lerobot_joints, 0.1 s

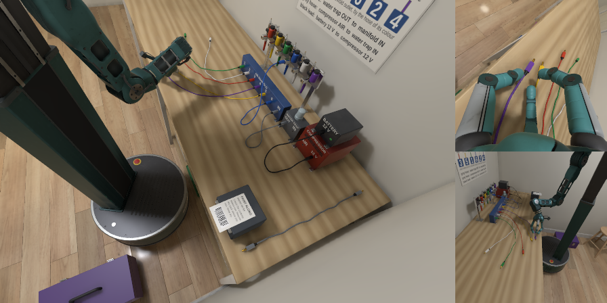R joints -62 9 89 42 -108 2, 126 425 800, -31 70 -64, 66 65 39, 30, tips 0 -24 153, 20 12 152, -20 12 153. Torso joints 671. Base. Camera 441 -419 1432, 3 55 -84, 99 9 9
{"j1.pos": -61.9, "j2.pos": 8.8, "j3.pos": 89.4, "j4.pos": 42.3, "j5.pos": -108.1, "j6.pos": 2.2, "grip.pos": 21, "thumb_x.pos": 0.0, "thumb_y.pos": -23.8, "thumb_z.pos": 152.7, "index_x.pos": 20.2, "index_y.pos": 11.7, "index_z.pos": 152.3, "middle_x.pos": -20.2, "middle_y.pos": 11.7, "middle_z.pos": 152.7, "t1.pos": 670.9, "forward.pos": 0.0, "left.pos": 0.0, "turn_left.pos": 0.0}

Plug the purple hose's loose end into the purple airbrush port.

{"j1.pos": -62.3, "j2.pos": 6.1, "j3.pos": 90.2, "j4.pos": 42.5, "j5.pos": -102.1, "j6.pos": 6.2, "grip.pos": 21, "thumb_x.pos": 0.0, "thumb_y.pos": -24.0, "thumb_z.pos": 152.9, "index_x.pos": 20.7, "index_y.pos": 12.3, "index_z.pos": 152.8, "middle_x.pos": -20.7, "middle_y.pos": 11.7, "middle_z.pos": 152.6, "t1.pos": 671.0, "forward.pos": 0.1, "left.pos": 0.0, "turn_left.pos": 0.0}
